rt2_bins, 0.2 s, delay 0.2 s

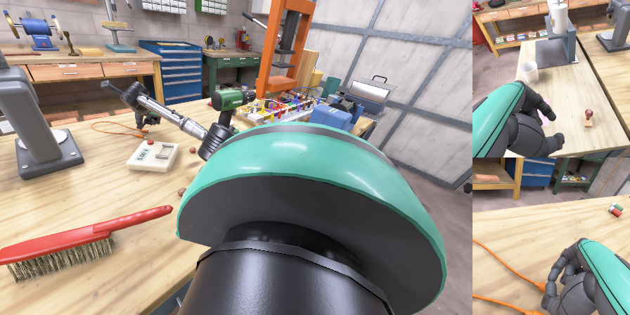R 594 -646 26, 31 -1 -95, 12 -99 4, 0, tips 18 38 106, 19 52 108, 6 44 74, -10 40 66, -21 39 60. L 426 297 280, -16 -45 -88, -95 31 1, 10, tips 15 -29 124, 15 -65 126, 7 -43 74, -10 -40 66, -22 -39 59. Base. Head -74 34. Camera 78 -85 417, 16 -79 -59, -95 -28 11

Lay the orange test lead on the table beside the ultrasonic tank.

0 126 136 128 129 134 128 238 128 122 128 128 135 128 128 128 128 128 128 128 128 128 128 128 128 128 128 128 128 227 128 128 128 128 128 128 128 128 128 128 128 128 128 128 128 128 128 128 128 128
